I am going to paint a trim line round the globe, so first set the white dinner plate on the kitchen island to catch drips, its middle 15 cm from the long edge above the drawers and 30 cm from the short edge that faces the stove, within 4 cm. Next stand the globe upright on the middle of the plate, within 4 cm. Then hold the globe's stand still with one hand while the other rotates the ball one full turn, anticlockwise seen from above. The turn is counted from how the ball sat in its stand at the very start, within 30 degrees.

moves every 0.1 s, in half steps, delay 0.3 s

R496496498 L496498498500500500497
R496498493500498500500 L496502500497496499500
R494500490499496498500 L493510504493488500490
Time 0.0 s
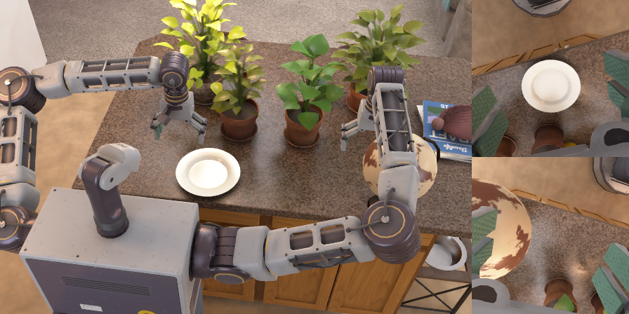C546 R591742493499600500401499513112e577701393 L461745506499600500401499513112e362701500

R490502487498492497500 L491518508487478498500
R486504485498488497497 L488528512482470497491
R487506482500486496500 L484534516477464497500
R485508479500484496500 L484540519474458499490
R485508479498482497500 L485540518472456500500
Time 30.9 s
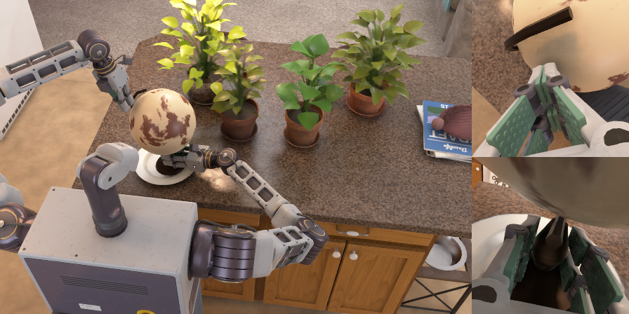C546 R444816553409522534535500594035e551793449 L415755552524597506585481451000e321711488

L501500497
L504508495
L504512495
L504510495
L504508495
L502506496
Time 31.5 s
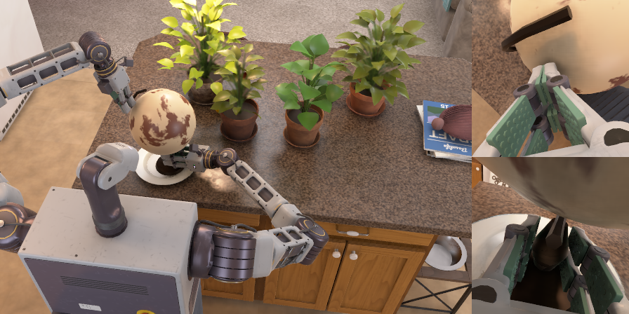C546 R444816553409522534535500594035e551793449 L416756551524597506585481451000e321712488

L502504496
L502504496
L503502493
L504500488
L509498483
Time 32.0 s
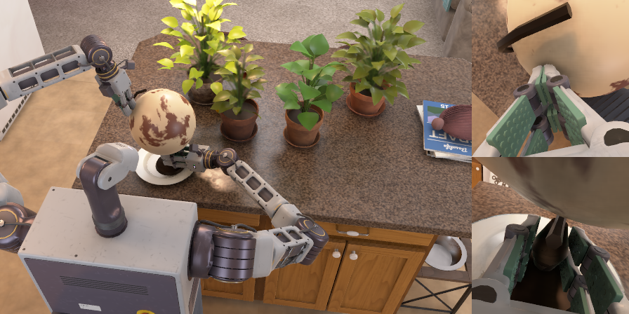C546 R444816553409522534535500594035e551793449 L416758551525597506585481451000e321713488

L515494475
L524490470
L534486468
L541484471
L545486478
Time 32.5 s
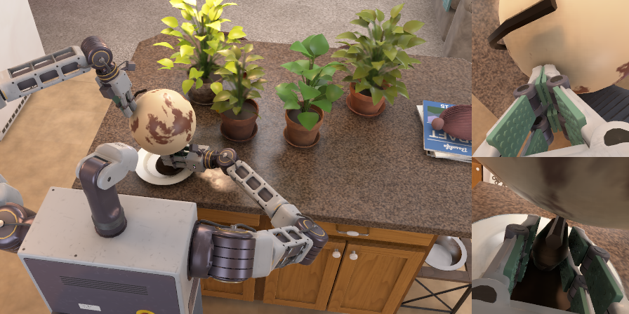C546 R444816553409522534535500594035e551794449 L418757547525597507586481452000e321712488

L548486487
L550488494
L548488499
R501498495 L547490505
L545492513
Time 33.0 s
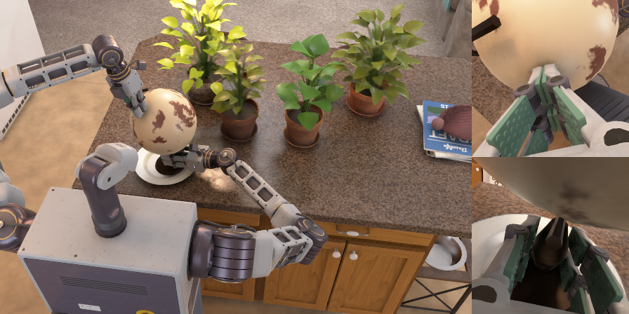C546 R444816553409522534535501594035e551794449 L428752543525597507585482452000e326709490

L541496522
L539498526
R500498493503500498500 L536500530
L536500532
L532502534
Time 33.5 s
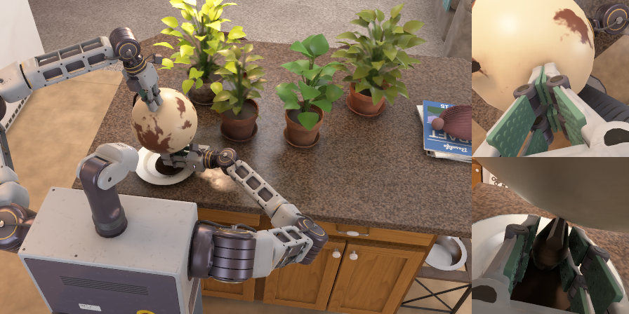C546 R444816554409522534536502593035e551794449 L440748546524597506585482451000e337706495

L529504536500500500500
L522508541
L516508542
L508510544
L501514544
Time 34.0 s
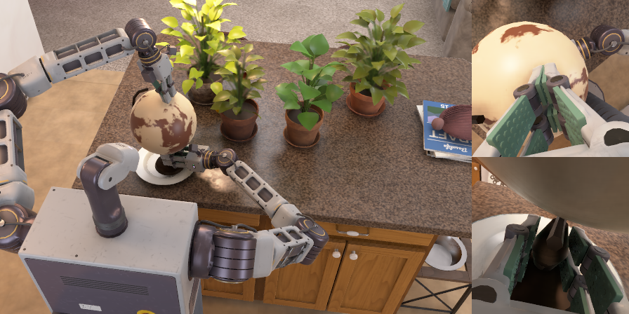C546 R444816553409522535536500593035e551793449 L449747555524597505585481451000e349706499

L493516544
L485518541
R503498498 L478520537
L473520533
L470520532
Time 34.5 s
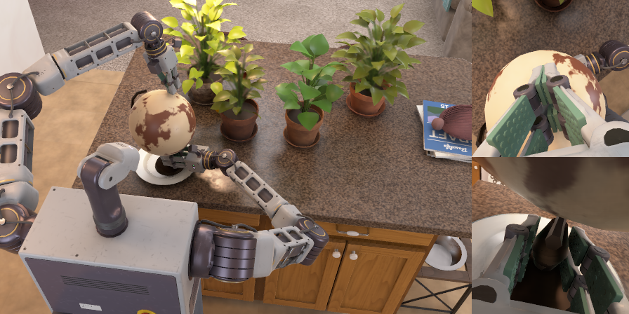C546 R443816553409522535536499593035e551794449 L451749567525597505585481451000e358708502

L468520528
L466520525
L464520517
L461520512
L459518506
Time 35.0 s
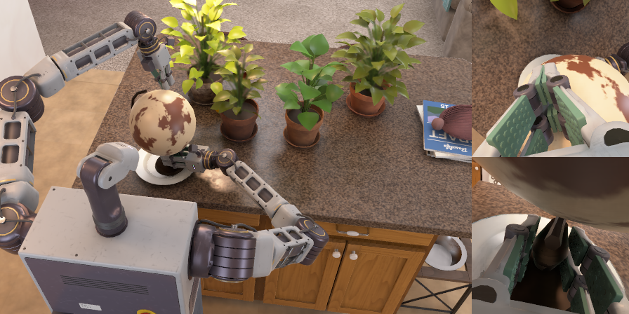C546 R443816553409522535536500593035e551794449 L444754577525597506585481451000e358712504

L455518499
L460514491
L465512488
L476508487
L486504488
